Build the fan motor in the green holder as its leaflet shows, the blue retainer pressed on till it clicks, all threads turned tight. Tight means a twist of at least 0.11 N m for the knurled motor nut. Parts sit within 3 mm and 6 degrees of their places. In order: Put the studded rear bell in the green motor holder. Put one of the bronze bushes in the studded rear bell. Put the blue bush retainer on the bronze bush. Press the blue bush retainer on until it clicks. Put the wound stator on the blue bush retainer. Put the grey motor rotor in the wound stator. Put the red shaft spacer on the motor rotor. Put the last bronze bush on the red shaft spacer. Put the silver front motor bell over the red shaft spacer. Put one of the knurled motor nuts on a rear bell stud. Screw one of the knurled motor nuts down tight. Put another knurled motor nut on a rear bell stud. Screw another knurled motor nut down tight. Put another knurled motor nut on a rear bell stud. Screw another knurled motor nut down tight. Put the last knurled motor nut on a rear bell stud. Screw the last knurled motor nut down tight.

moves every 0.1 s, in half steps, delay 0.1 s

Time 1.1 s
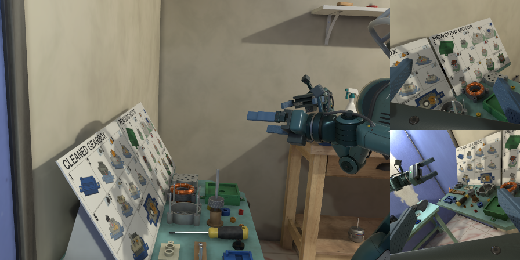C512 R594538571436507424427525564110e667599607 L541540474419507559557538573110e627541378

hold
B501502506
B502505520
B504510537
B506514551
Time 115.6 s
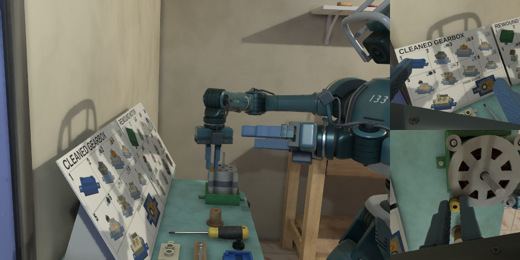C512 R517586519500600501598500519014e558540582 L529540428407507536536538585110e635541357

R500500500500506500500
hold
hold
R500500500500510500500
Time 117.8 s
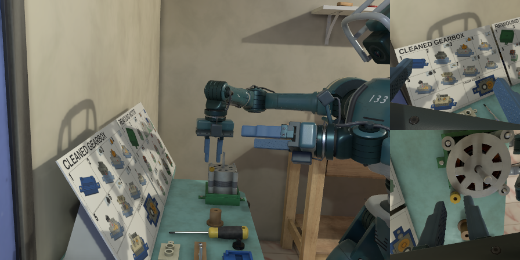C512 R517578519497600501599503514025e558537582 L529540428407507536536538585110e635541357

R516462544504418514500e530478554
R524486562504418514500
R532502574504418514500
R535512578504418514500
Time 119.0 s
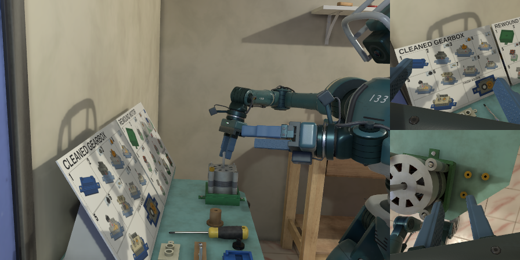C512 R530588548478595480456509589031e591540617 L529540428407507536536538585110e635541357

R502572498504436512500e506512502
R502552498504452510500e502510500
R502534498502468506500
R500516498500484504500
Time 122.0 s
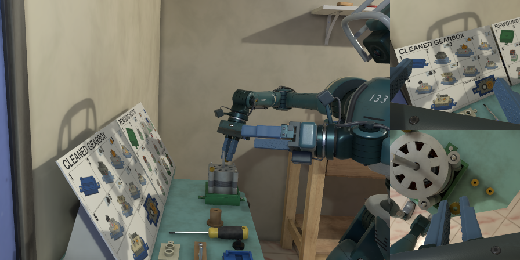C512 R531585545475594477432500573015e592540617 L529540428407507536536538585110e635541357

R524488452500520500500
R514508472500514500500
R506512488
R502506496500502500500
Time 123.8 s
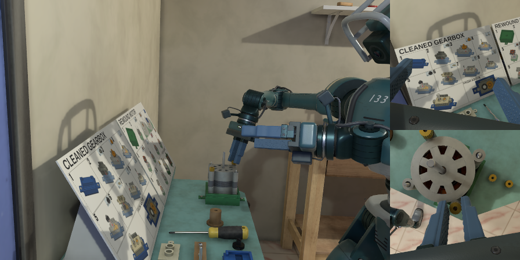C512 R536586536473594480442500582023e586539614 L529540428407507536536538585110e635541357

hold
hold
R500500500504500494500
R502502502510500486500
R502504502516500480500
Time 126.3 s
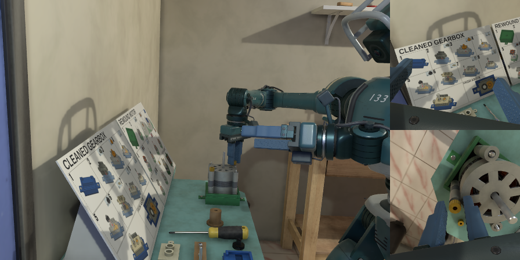C512 R537587537500600501437501422024e572539603 L529540428407507536536538585110e635540357

R500500500500394498500e500492502
R500500500498394500500
R500500500498394500500
R500500500500392500500
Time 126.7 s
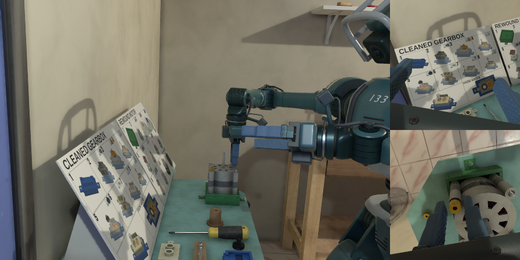C512 R537587537500600500512500401024e573538603 L529540428407507536536538585110e635541357

R500500500500408500485
R500500500500486500500
R500500500500568500500
R500500500502606500500
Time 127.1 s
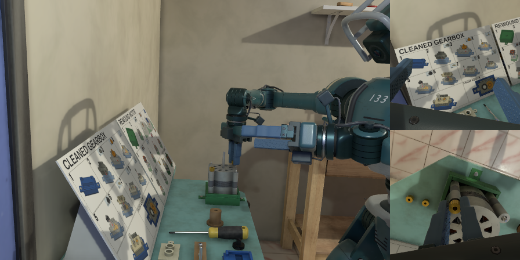C512 R537587537500600500544500410015e573538603 L529540428407507536536538585110e635541357

R500500500502614500500e500492502
R500500500500616500500
R500500500500614500500
R500500500500614500500
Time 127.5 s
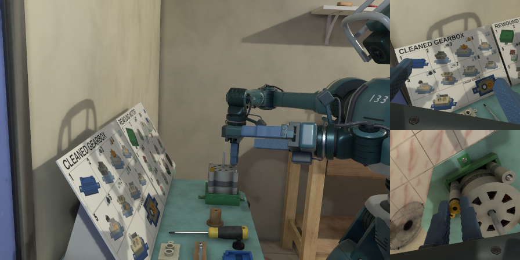C512 R537587537500600501461501408015e573538603 L529540428407507536536538585110e635541357

R500500500502614500500
R500500500502614500500
R500500500500614500500
R500500500500612500500
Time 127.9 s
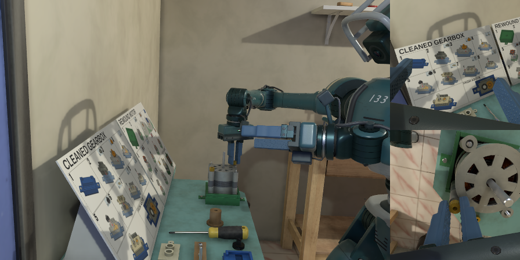C512 R537587537500600501405500469015e572538603 L529540428407507536536538585110e635541357

R500500500502612500500
R500500500500614500500e500494500
R500500500500614500500
R500498500502614500500
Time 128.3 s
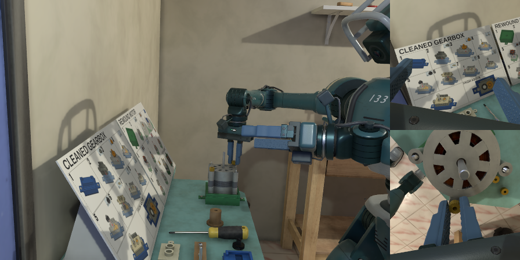C512 R537587537500600500415500552015e572539603 L529540428407507536536538585110e635541357

R500498500502614500500
R500498500500614500500
R500498500500614500500
R500498500502614500500
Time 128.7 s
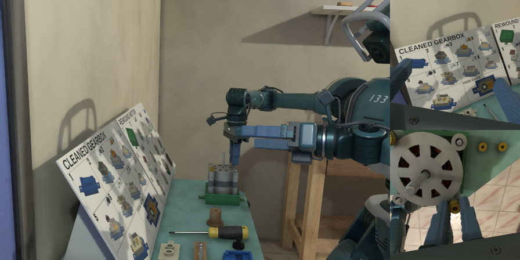C512 R537587537500600500484500599015e572539603 L529540428407507536536538585110e635541357

R500498500502612500500
R500498500500612500500e500496500
R500498500500614500500
R500498500502614500500
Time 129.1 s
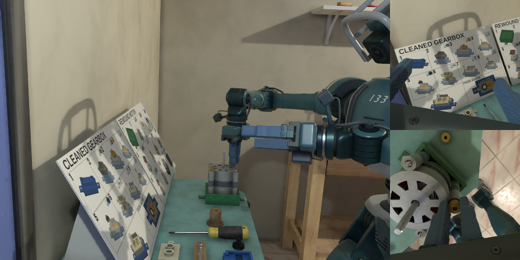C512 R537587537500600500564500577015e573539603 L529540428407507536536538585110e635541357

R500498500502614500500
R500498500502614500500
R500498500500606500500
R500498500500566500500
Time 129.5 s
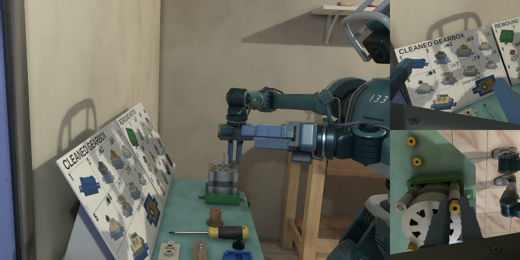C512 R537587537500600501600500502015e572540603 L529540428407507536536538585110e635541357

Re498492498
R500498500500504500500
hold
hold
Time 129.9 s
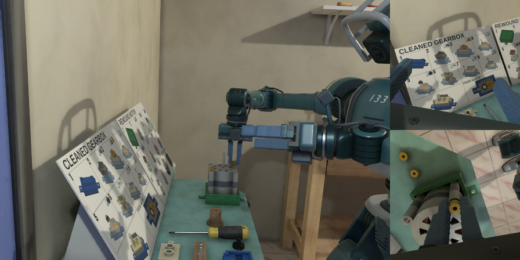C512 R537587537500600501599500483015e573539603 L529540428407507536536538585110e635541357

R500498500500452500510
R500498500500404500509
R500500500500386500500
R500500500500386500500
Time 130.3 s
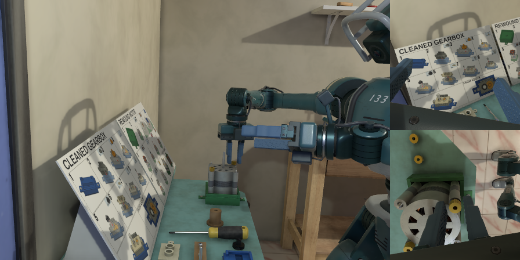C512 R537587537500600501596500528024e572539603 L529540428407507536536538585110e635541357

R500500500500386500500
R502500500500386500500e500496500
R500500500500388500500
R500500500500388500500
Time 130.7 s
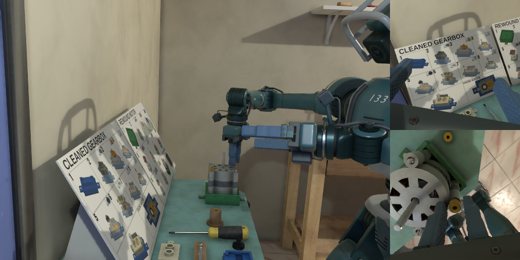C512 R537587537500600501541499591024e572539603 L529540428407507536536538585110e635541357

R500500500500386500500
R500500500500386500500e502494504
R500500500498386500500
R500500500498386500500
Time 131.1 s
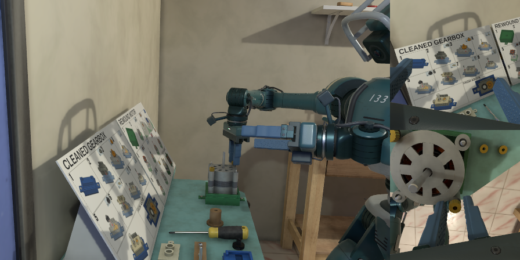C512 R537587537500600501458499591024e572539603 L529540428407507536536538585110e635541357

R500500500500386500500
R500500500500386500500
R500500500500386500500
R500500500500388500500e500496500
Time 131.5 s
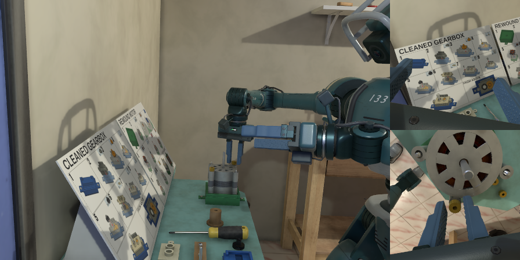C512 R537586537500600501404500527024e572539603 L529540428407507536536538585110e635541357

R500500500500388500500
R500500500500386500500
R500500500500386500500
R500500500500386498500
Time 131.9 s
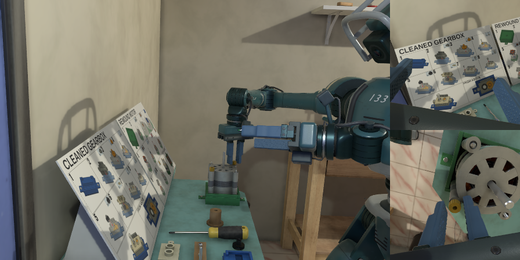C512 R537586537500600501417500445024e572539603 L529540428407507536536538585110e635541357

R500500500500386498500e500492502
R500500500500386500500
R500498500500386500500
R500500500500386500500
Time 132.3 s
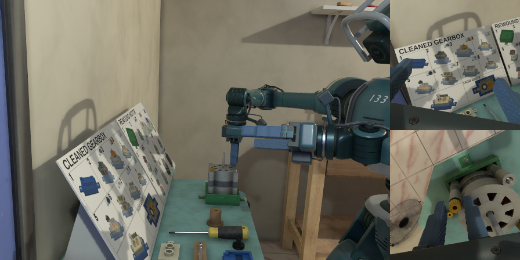C512 R537586537500600501488501401024e572538603 L529540428407507536536538585110e635541357

R500500500498386500500
R500500502500404500485
R500498500500482500500
R500500498500566500500
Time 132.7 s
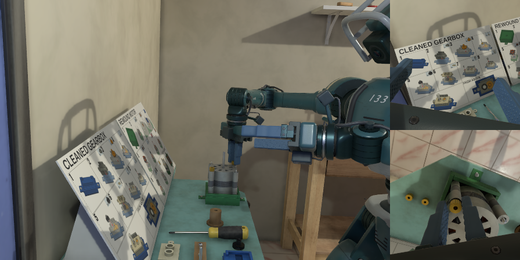C512 R537586537500600501556501417016e573538603 L529540428407507536536538585110e635541357

R500500500500606500500e500494500
R500500500500614500500
R500500500500616500500
R500500500500614500500
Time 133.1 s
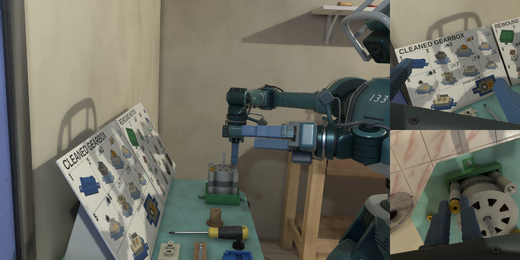C512 R537586537500600501482501402015e573538603 L529540428407507536536538585110e635541357

R500500500502612500500
R500498500502614500500
R500498500500614500500
R500498502500614500500e500494500
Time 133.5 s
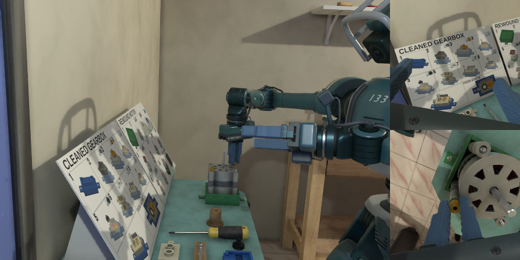C512 R537586537500600501414501449015e572539603 L528540428407507536536538585110e635541357

R500498502500614500500
R500498502500614500500
R500498502502614500500
R500498500502614500500
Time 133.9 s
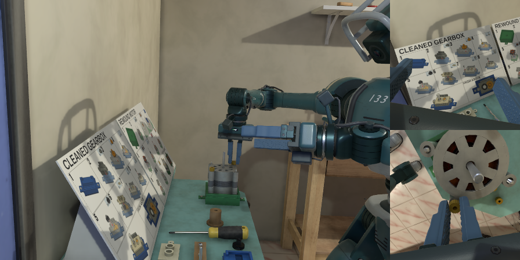C512 R537586537500600500405500532015e573538603 L528540428407507536536538585110e635541357

R502498500500614500500
R502498500500614500500
R502498500500612500500e500494500
R500498500500612500500
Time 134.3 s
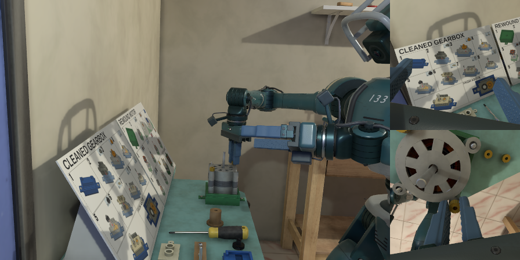C512 R537586537500600501463499593015e573539603 L528540428407507536536538585110e635541357

R500498500500614500500
R500498500502614500500
R500498498502614500500
R500498498500614500500
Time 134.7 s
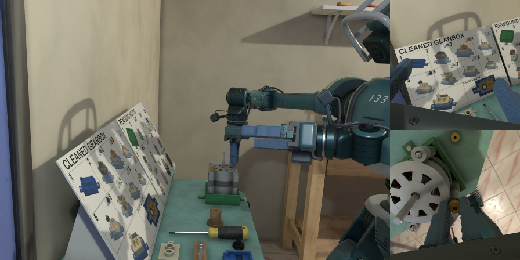C512 R537587537500600501546499589015e573539603 L529540428407507536536538585110e635541357

R500498500500614500500
R500498500500614500500e500496500
R500498500500614500500
R500498500500604500500
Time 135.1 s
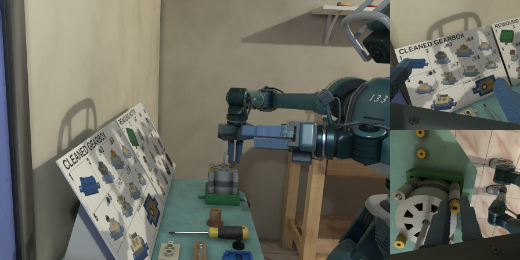C512 R537587537500600501597500523015e573539603 L529540428407507536536538585110e635541357

R498498500500566500500
hold
R500498498
R500498498500500500500
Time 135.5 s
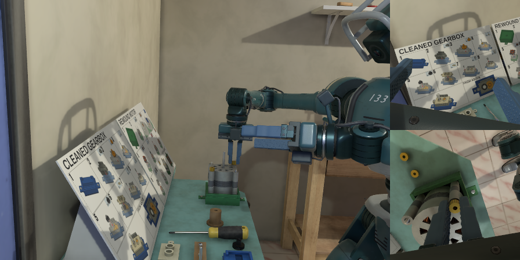C512 R537587538500600501599500484015e573540603 L529540428407507536536538585110e635541357

hold
R500498498500492500510
R500498498500452500509
R500500500500410500500
R500502502500390500500
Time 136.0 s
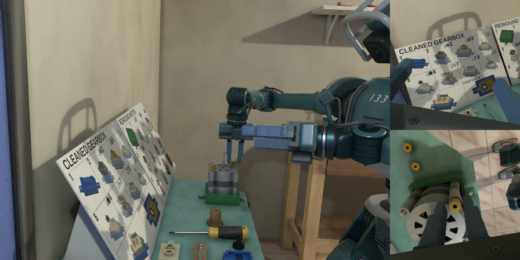C512 R537586537500600501600500508024e572540603 L529540428407507536536538585110e635541357

R500500502500386500500e502492504
R500500500500386500500
R500500500500386500500
R500500500500386500500
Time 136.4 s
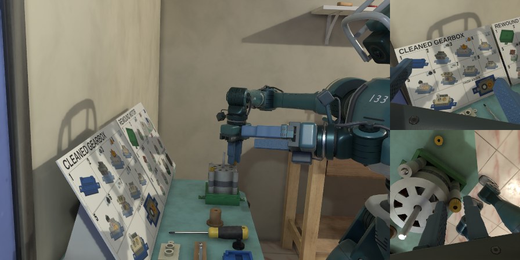C512 R537586537500600501559499581024e572539603 L529540428407507536536538585110e635541357

R500500500500388500500
R502500500500388500500
R500500500500386500500e500496500
R500500500500386500500
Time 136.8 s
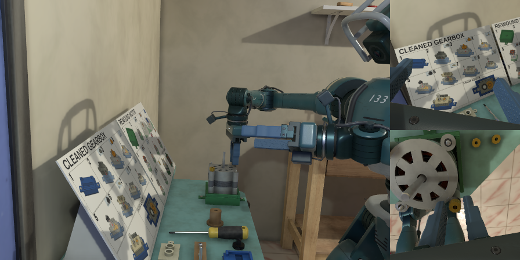C512 R537586537500600501478499598024e572539603 L529540428407507536536538585110e635541357

R500500500500388498500
R500500500500386498500
R500500500498386500500
R500500500498386500500e500494500
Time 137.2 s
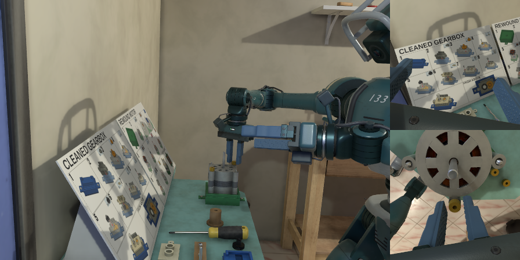C512 R537586537500600501412500547024e572539603 L529540428407507536536538585110e635541357

R500500500500386500500
R500500500500388500500
R500500500498386500500
R500500500498386500500
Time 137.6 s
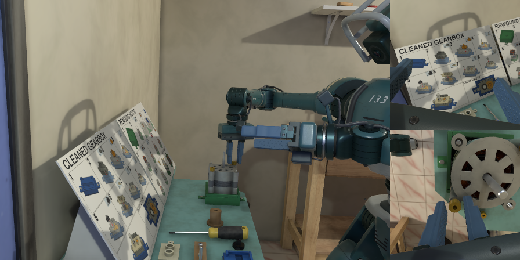C512 R537586537500600501407501464024e572538603 L529540428407507536536538585110e635541357

R500500500500386500500e500496500
R500500500500386500500
R500500500500386500500
R500500500500388500500
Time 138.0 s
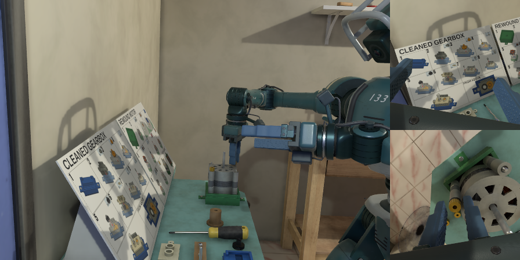C512 R537586537500600501467501406024e573538603 L529540428407507536536538585110e635540357

R500500500500386500500
R500500500500386500500e498494498
R500500500500402500485
R500500500500482500500
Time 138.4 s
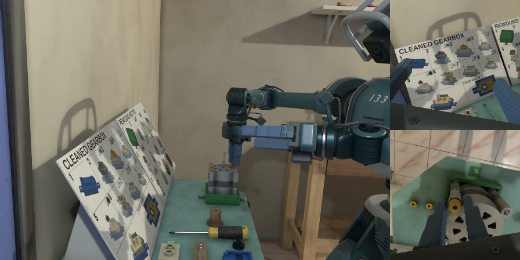C512 R537586537500600501548501413023e573538603 L529540428407507536536538585110e635541357

R500500500500568500500
R500500500500606500500
R500500500500614500500
R500500500500614500500
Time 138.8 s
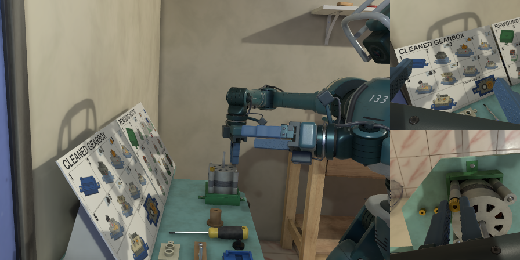C512 R537586537500600501504501400015e573538603 L529540428407507536536538585110e635541357

R500500500500614500500e500496500
R500500500500614500500
R500500500500614500500
R500500500500614500500
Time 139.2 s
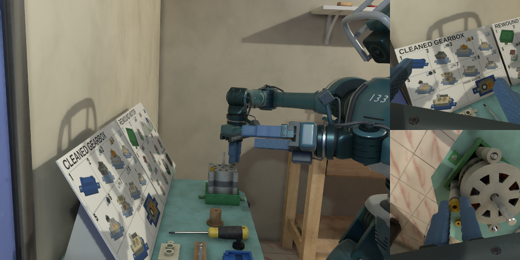C512 R537586537500600501426500432015e573538603 L529540428407507536536538585110e635541357

R500500500500612500500
R500500500500614500500e498494498
R500500500500614500500
R500500500500614500500
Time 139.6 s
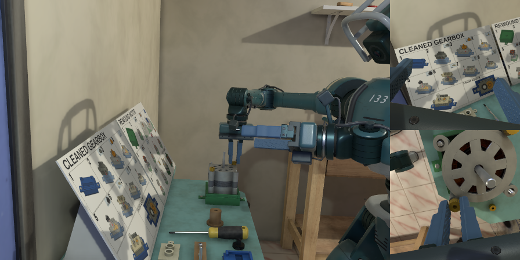C512 R537586537500600501401500512015e573538603 L529540428407507536536538585110e635541357

R500500500500614500500
R500500500500614500500
R500500500500614498500
R498500500500614498500
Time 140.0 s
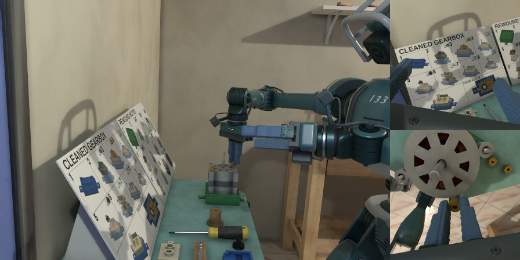C512 R537586537500600501444499583015e573539603 L529540428407507536536538585110e635541357

R498500500502614500500
R498500500502614500500e498496498
R498500500500614500500
R500500500500614502500
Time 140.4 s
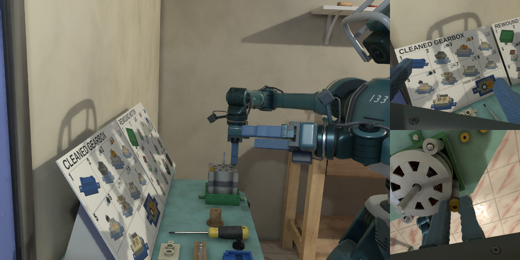C512 R537586537501600501526499597014e572539603 L529540428407507536536538585110e635541357

R500500500502612500500
R500500500502612500500
R500500500500614500500
R500500498500614500500e498496498
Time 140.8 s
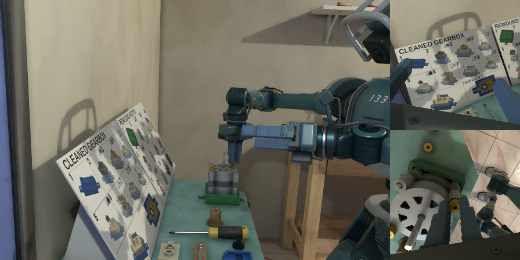C512 R537586537500600501590500543014e572539603 L529540428407507536536538585110e635541357

R500500498500606500500
R500500498500566500500
hold
hold
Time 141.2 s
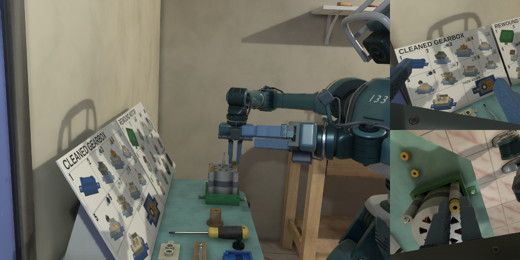C512 R537586537500600501599500483014e572539603 L529540428407507536536538585110e635541357

R500500498500500500500
hold
hold
R500500498498452500510
R500500498498404500500
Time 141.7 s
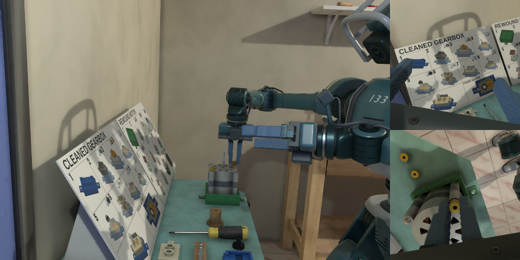C512 R537586537500600501599500487014e572539603 L529540428407507536536538585110e635541357

R500500498500386500500
R500500498500384500500
R500500500498384500500e502496502
R500500502500386500500
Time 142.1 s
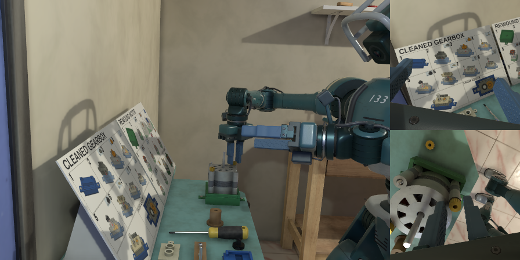C512 R537586537500600501575499566024e572540603 L529540428407507536536538585110e635541357

R500500500500388500500
R500502498500386500500
R500500500500386500500
R500500502500386500500e500492500
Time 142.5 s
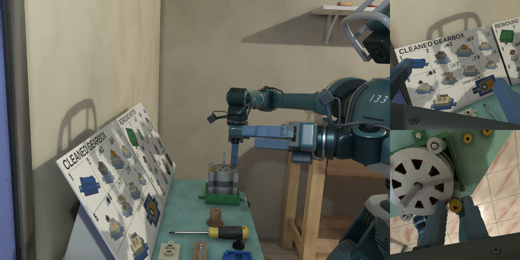C512 R537587537500600501499499600024e572539603 L529540428407507536536538585110e635541357

R500500500498386500500
R500500500498388500500
R500500500500388500500
R500500500500386500500
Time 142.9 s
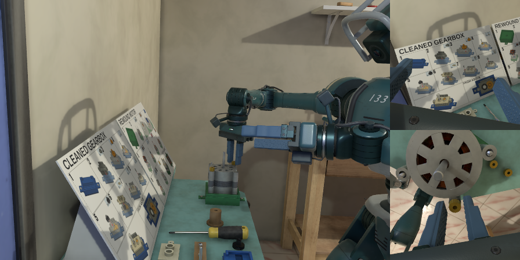C512 R537586537500600501424500565024e573538603 L529540428407507536536538585110e635541357

R500500500500386500500
R500500500500386500500
R500500500500386500500e500496500
R500500500500386500500
